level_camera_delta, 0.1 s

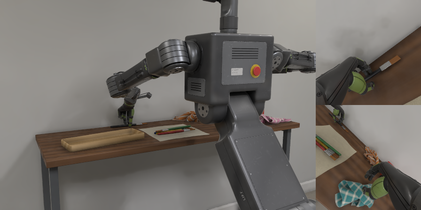R 356 247 1556, 0 100 0, -60 0 80, 25, tips 15 27 124, 24 66 126, 7 67 125, -10 40 66, -21 39 60. L -165 360 1610, -1 100 3, 44 3 -90, 24, tips 15 -27 124, 24 -66 125, 6 -67 126, -10 -40 66, -21 -39 60. Base. Camera 376, 0 16 99, 100 0 0

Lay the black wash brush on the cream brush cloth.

R500500500500500500501t500500500i500500500m500501500r500500500l500500500 L501500499498500499499t501500500i500500501m500500500r500500500l500500500
